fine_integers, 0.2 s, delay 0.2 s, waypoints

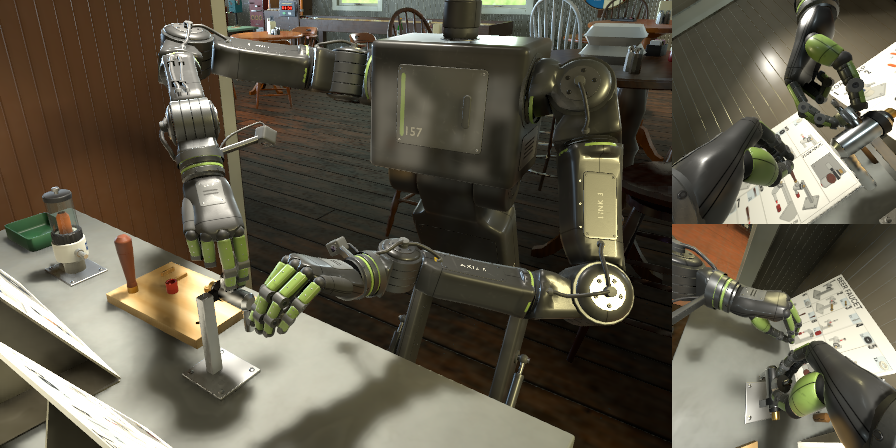R 511 -132 1014, -1 0 -100, 59 81 -1, 21, tips 16 31 124, 24 66 125, 6 68 125, -10 42 57, -22 41 51. L 564 -33 1000, 81 -28 -51, -48 17 -86, 0, tips 15 -41 124, 21 -51 125, 4 -50 125, -12 -51 122, -28 -53 109. Base. Camera 979 357 1393, -76 -50 -42, -54 84 -2
51061,-13209,101415,-9692,-29833,74,2101,1555,3094,12384,2411,6553,12526,621,6836,12484,-1026,4162,5658,-2174,4137,5124,56408,-3315,99980,-13379,18944,-10790,0,1495,-4090,12365,2116,-5108,12533,433,-4987,12466,-1228,-5083,12173,-2797,-5305,10905,0,0,0

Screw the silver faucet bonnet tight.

51120,-12933,101415,-17255,-26231,114,647,1623,4724,11898,2263,5627,12278,605,6048,12220,-1019,4356,5564,-2088,4015,5235,56419,-3320,100010,-13448,18956,-10856,0,1542,-4316,12326,2078,-4811,12472,436,-4980,12508,-1229,-5109,12173,-2786,-5334,10905,-29,-24,-3
